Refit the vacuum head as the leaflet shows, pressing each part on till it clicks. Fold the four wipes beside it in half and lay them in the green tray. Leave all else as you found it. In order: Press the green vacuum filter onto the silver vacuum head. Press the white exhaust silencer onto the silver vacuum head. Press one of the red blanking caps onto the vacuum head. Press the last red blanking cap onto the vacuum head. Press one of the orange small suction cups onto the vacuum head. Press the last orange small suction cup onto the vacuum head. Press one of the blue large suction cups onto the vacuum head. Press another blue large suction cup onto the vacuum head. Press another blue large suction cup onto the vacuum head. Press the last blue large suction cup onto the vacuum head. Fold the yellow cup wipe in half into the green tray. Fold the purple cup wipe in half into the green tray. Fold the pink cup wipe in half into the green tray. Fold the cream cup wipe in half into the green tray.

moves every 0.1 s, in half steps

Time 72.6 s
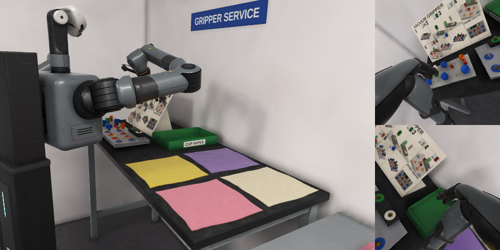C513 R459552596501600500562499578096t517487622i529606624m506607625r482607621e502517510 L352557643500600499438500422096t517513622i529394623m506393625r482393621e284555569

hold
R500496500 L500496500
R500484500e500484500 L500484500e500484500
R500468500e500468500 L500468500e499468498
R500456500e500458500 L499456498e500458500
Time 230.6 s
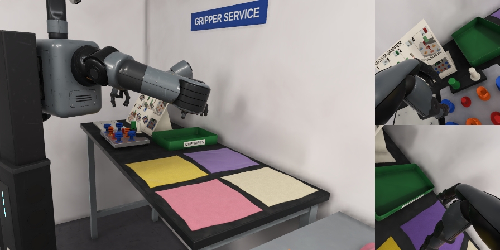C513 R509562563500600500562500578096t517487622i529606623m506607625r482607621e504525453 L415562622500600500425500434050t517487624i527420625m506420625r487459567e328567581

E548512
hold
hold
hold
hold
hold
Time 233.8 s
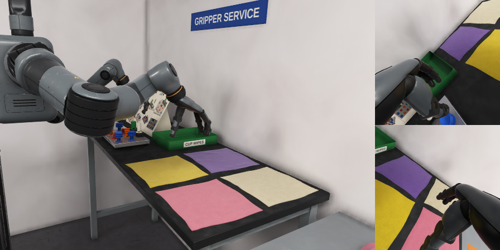C513 R505562485500600500589500545096t517487622i529606623m506607625r483596622e454525388 L444562579500600500404500471050t517487624i527420625m506420625r487459567e348567578

Rr504445454
Rr502469451
Rr500492473
hold
R499500502r500500495
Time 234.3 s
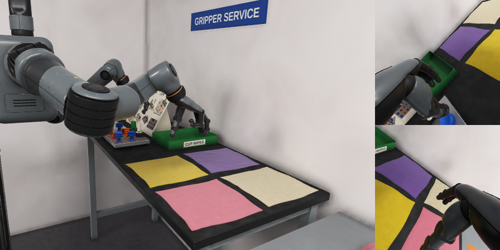C513 R505562485500600500589500545096t517487622i529606623m506607625r487540571e454525388 L444562579500600500404500471050t517487624i527420625m506420625r487459567e348567578

R499502504t500505501i500496501m500495500 L501502498t500501500i500499499m500499499
R498506506500498500500t500510502i499490501m500489500 L505504491
R495512507500496500500t500513502i499489501m500488500 L516510480i500499500m500499500
R493520513500492500500t500512501i499488500m500488500 L527516467500498500500
R491528518500492500500i499488500m500488500 L534522459
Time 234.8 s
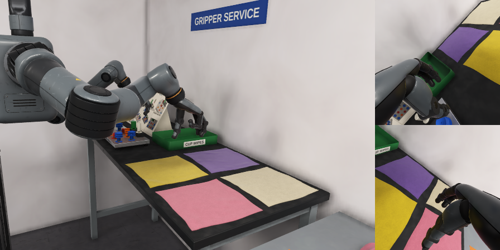C513 R504564487500600500588500548078t517499624i528593625m506594625r487540567e454527389 L447564574500600500404500471052t516487624i527419625m506419625r487459567e350567578

R491532520500492500500i499489500m500488500 L538522454500498500500
R489532519500490500500i500495500m500495500 L536524453500498500500
R489530519500490500500t500502498i500496500m500495500 L536524453
R487532519500490500500t500508499i500497500 L536524451501498498500
R489532519501490498500t500501500i500498500m500498500 L538522452
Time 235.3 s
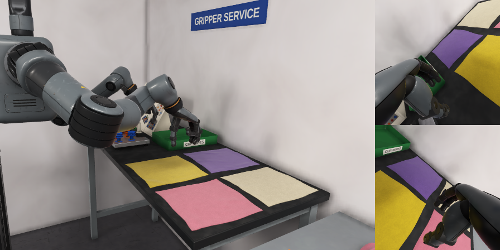C513 R501573493500600499583500555059t517506624i527582625m506582625r487540567e455532392 L457571561500600500405500469052t516487624i527419625m506419625r487459567e359569575

R490534518502490501500t500512500i499492500m500492499r500500498 L538524452498498499500
R492534516502492501500t500503500i500499500m500499500r500500499 L536524451
R493534514500494500500t500508499i500497499m500496499 L536524453500498500500
R493534513t500499500i500503500m500503501r500500501 L536524453
R493534513m500502500 L532528456500498500500
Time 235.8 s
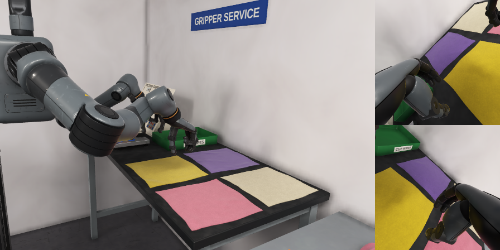C513 R499582497500600500580500561047t517515623i526578624m506578624r487540566e454538395 L467577548500600500406500467052t516487624i527419625m506419625r487459567e369570569

R495538509 L528538463
R495538507i500501500 L521546469
R494538506 L515552476
R495538507 L511558481
R496536505 L510558482
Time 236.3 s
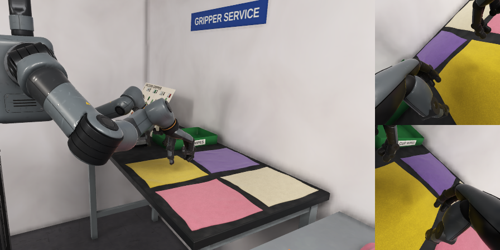C513 R497593499500600500579500561052t517512624i527581625m506581624r487540566e453543397 L472590540499600500406499467052t516487624i527419625m506419625r487459567e370572565

R498530506 L509550486
R499522504 L505536491
R497514501 L502520494
hold
L498502499
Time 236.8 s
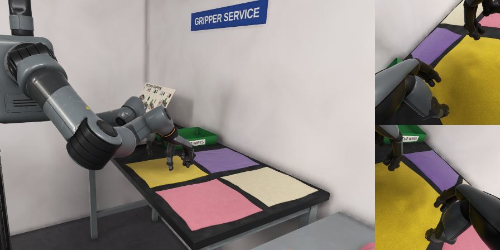C513 R497598500500600500579500561052t517512624i527581625m506581624r487540566e451546398 L474598538499600500406499467052t516487624i527419625m506419625r487459567e369573563

hold
hold
R498508499 L499506504
R496518501502500501500 L498512506501500498500
R496524501 L498520506
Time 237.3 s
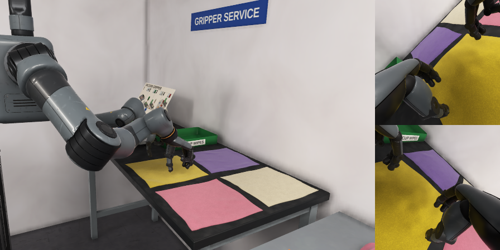C513 R497599500500600500579500561052t517512624i527581625m506581624r487540566e451547398 L473600538500600500406500467052t516487624i527419625m506419625r487459567e368573563

R498526499e497504501 L497524501e492500506
R500524500 L498524499
R502518501 L500520500
R500514500 L500516500
R500510500 L500510500
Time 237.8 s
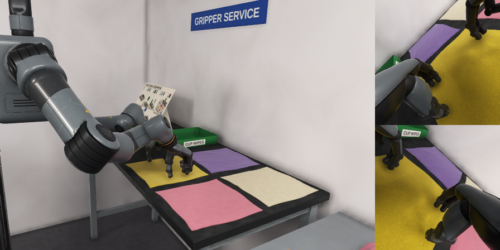C513 R496606500500600500579500561052t517512624i527581625m506581624r487540566e450548399 L473606539500600500406500467052t516487624i527419625m506419625r487459567e367574563

R500508500 L500506500
R500506500 L500506500
R500504500
R500504500 L500504500
hold
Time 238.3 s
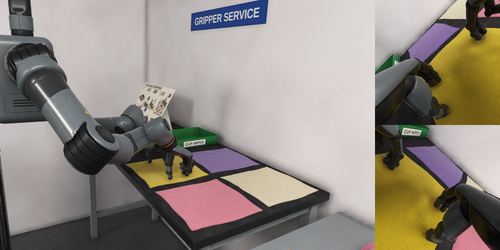C513 R496607500500600500579500561052t517512624i527581625m506581624r487540566e449549399 L473607539501600500406501467052t516488624i527419625m506419625r487459567e367574563

hold
R500500500
hold
hold
R500502500 Lt501500500i500500499
R500506500 L500504500
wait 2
Li500500501
hold
Rt500503500i500497500m500498501 Lt500497500i500503500m500503500
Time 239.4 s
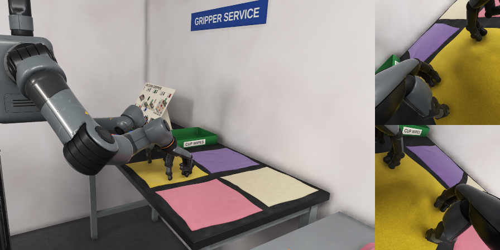C513 R496608500500600500579500561052t517512624i527581625m506581624r487540566e449549399 L473607539501600500406501467052t517488624i527419625m506419625r487459567e367574563

Rt500505500i500495500m500495501 Lt500495500i500505500m500505500
Rm500495500
Rt500505500i500495500m500494500 Lt500495500i500505500m500505500
Rt500504500i500495500m500494500 L498506499t500496500i500505500m500505500
Rt500504500i500495500m500494500 Lt500496500i500505500m500505500
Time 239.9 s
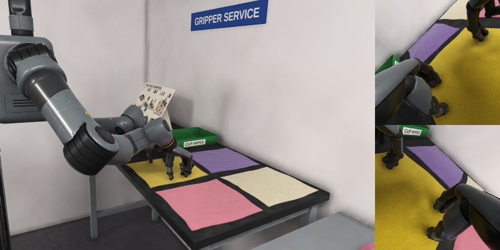C513 R496608500500600501579500561041t517518624i526574625m506577625r487540566e449549399 L473607539501600500406501467044t516484624i526425625m506422625r487459567e367574563

Rt500505500i499495500m500494500 Lt500496500i500505500m500505500
Rt500505500i499495500m500493499 Lt500495500i500505500m500501500
Rt500505500i499495500 Lt500495500i500505500
Rt500505500i499494500m500493500 Lt500495500i500505500
Rt500506500i499494500m500494500 Lt500494500i499505500
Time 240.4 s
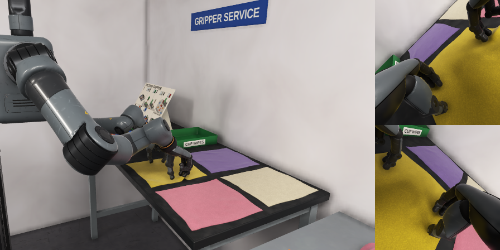C513 R496608500500600500579500561028t517523624i525566625m506569625r487540566e449549399 L473607539501600500406501467038t516481624i525432625m506421625r487459567e366574563

Rt500506500i499494500m500494500 Lt501494500i499506500
Rt500506499i499494499m500493499 Lt501493500i499506500
Rt500507499i499494499m500493499 Lt501493499i499507499
Rt500506499i499495500m500493499 Lt500494499i500502499
Rt500504500i500496500m500494499 Lt500495500
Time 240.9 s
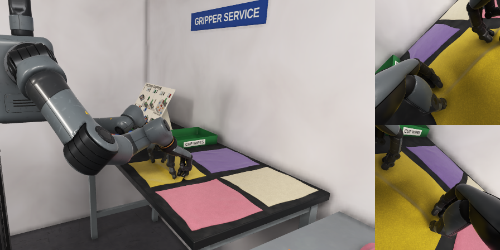C513 R496608500500600501579500561011t517532623i524557624m506563625r487540566e449549399 L474607539501600500406501467028t517474624i525435625m506423625r487459567e367574563

Rt500504500i500496500m500494499
Rt500503500i500495500m500494500 Lt500496500
Rt500504500i500495500m500495500 Lt500495500
Rt500504500i499494499m500494500 Lt500495500
Rt500504500m500498499 Lt500494500
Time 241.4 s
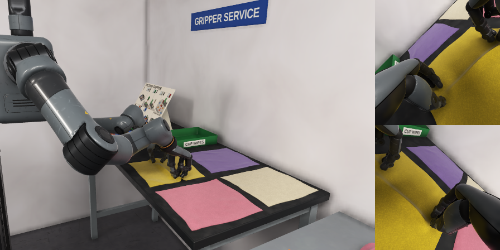C513 R496608500500600501579500561001t517537624i524551625m506557626r487540566e449549399 L473607538501600500406501467025t517470624i525436625m506422625r487459567e367574563

Rt500505500i500497499 Lt500497499
Rt500505500 Lt501485495i499507498m500508498r500500499
Rt500506500 Lt503473489i499514496m500514496r500500497
Rt500507500 Lt505465484i499517494m500517494
Rt501508497i500497499m500496498 Lt503476488m500512496r500500497
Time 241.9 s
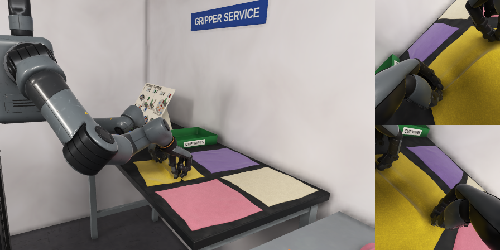C513 R496608500500600500579500561000t516540625i524550625m506557625r487540566e449549399 L473607538500600500406500467000t517454619i524443623m506435621r487459564e367574563

Rt503522491i499489496m500489496r500500498 Li499513495m500507498r500500497
Rt505533483i498482492m500484493r500500497 Lt504486493i499514495m500505499
Rt506535481i498480491m500484492 Lt504486493m500506499r500500497
Rr500500497 Lt504485492i499515494m500507498
Ri498481491m500484491r500500497 Lt504484492i499516494r500500497
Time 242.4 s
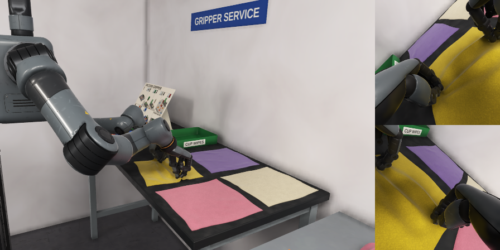C513 R496608500500600500579500561000t513544623i524548624m506554624r487540563e449549399 L473607538501600500406501467000t517448617i524443624m506437621r487459560e366574563

Rt508534482 Lm500508497
Rr500500497 Lt504483491i499517493r500499498
Lm500509497
Rr500501497 L499504502i499518493r500499499
R503500499 L499502502r500499499
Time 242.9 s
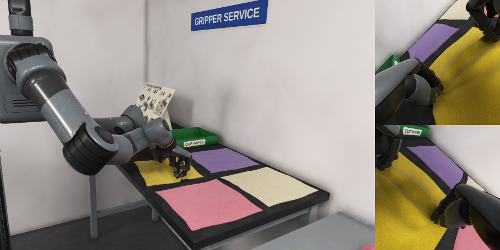C513 R496608500500600500579500561000t512545623i523544623m506555625r487541559e449549399 L473607538501600500406501467000t516447618i524443624m506438622r487458557e367574563

R503496499r500501498 L499500502t505482490r500499499
R502490501r500501499 L499494502m500509496
R502484501r500501499 L499488502
R502480501r500501499 L500482500i499518492
R500478500m500483490 L500480500t505482490
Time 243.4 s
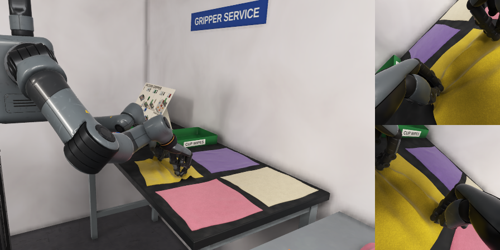C513 R496605500500600500579500561000t512547622i523544623m506555625r487542557e450548398 L473605539500600500406500467000t516447618i524444625m506438622r486457556e367574563

R500480500 L498480499
R499480502 L498482499
R499480502t505496502i501507502m500499500r500499504 L500482500m500510496
R500482500r500498506 L502484501t505482489
R500488500t505496501r500498507 L500488500
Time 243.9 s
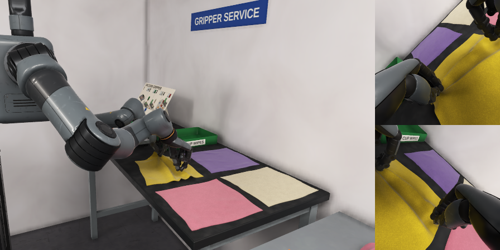C513 R496600500500600500579500561000t513544623i524548624m506555626r487541560e451546398 L473600539500600500406500467000t516447618i524444624m506438623r486457556e368573564

R500492500t504502499i500502500m500497498r500499503 L501492498t505481489
Rt503503498i500501500
Ri500501500m500496498r500500497 L500498500
Rt503501499i500502501m500497499r500501498
hold
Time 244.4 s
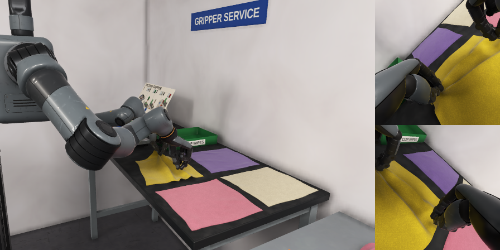C513 R496599500500600500579500561000t513544622i524549624m506555625r487541561e451546398 L473598539500600500406500467000t516446618i524444624m506438623r486457556e368573564

Rm500498499 Li499518492
Rt502500500i500504501m500499499
Rt502491501i501512502m500507500r500500502
R498502499t499475502i502525504m500517501r500499504
R498504499t500469500i503528501m500527500r500499505
R496504501t501474500
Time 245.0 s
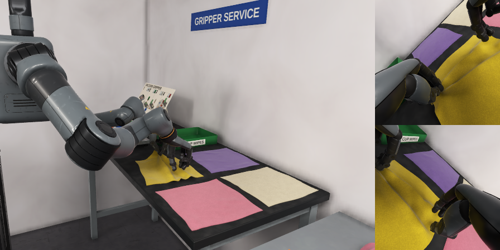C513 R496599500500600500579500561020t513529624i525566627m506566626r487541564e451546398 L473599539500600500406500467000t516446618i524444624m506438623r486457556e368573564

R496504501501500498500i501514498m500513499r500500502
R496506499t502495500i501507499
R498506499
R498506499t501500500
R496504499i500499500
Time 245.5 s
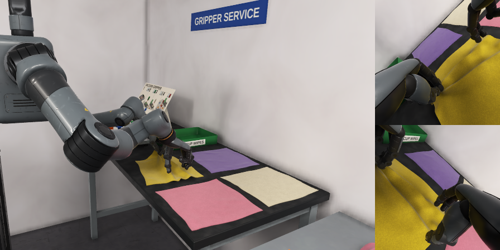C513 R495600500501600501579499561057t515510623i527584625m506583625r487540566e450547397 L473598539500600500406500467000t516446618i524444624m506438623r486457556e368573564

R496504499t501501500
R496506499501500498500
R496506499
R496506499
hold
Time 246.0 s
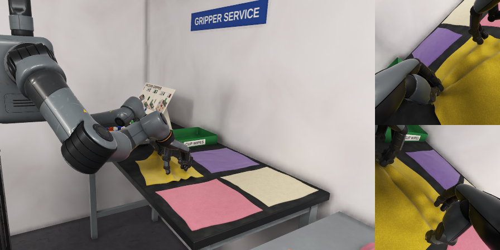C513 R494602500501600501579498561056t516510623i527583625m506583625r487540566e449548397 L473598539500600500406500467000t516446618i524444624m506438623r486457556e368573564

R497504501
hold
R500504500
R500506500
R500510500
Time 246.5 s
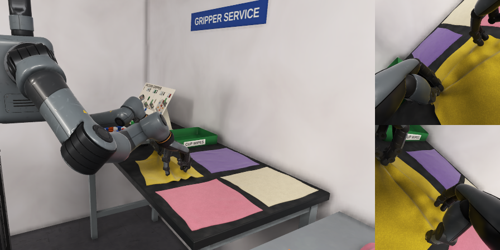C513 R494603500501600501579498561056t516510623i527583625m506583625r487540566e449548397 L473599539500600500406500467000t516446618i524444624m506438623r486457556e368573564

R500512500
R500514500
R500516500
R500516500
R500514500
